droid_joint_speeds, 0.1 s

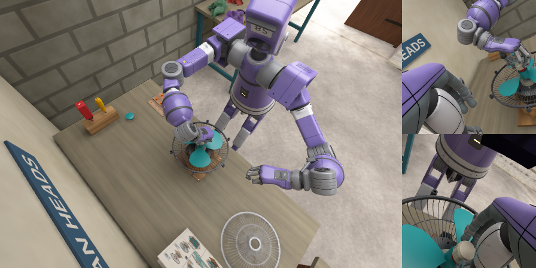R joints 102 10 -90 74 121 -97 -102, 398 33 225, 0 0 -100, -98 21 0, 25, tips 15 25 125, 24 66 126, 7 65 126, -10 41 66. L joints 39 60 14 103 106 -89 -39, 420 322 350, 15 -27 -95, -47 83 -31, 28, tips 15 -25 124, 24 -69 125, 6 -68 125, -10 -40 66. Torso joints 492. Base. Camera 760 291 1040, -41 -30 -86, -70 71 8

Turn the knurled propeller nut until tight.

[-0.04, 0.59, 0.07, 0.70, -0.02, 1.02, 1.47, 0.92, 0.005, 0.051, -0.021, -0.003, -0.026, -0.011, -0.001, -0.021, -0.011, 0.000, 0.000, -0.010, -0.01, 0.01, 0.03, 0.02, 0.01, -0.01, 0.01, 0.70, 0.000, 0.000, 0.000, 0.000, 0.000, 0.000, 0.000, 0.000, 0.000, 0.000, 0.000, 0.000, -0.003, 0.000, 0.000, 0.00]
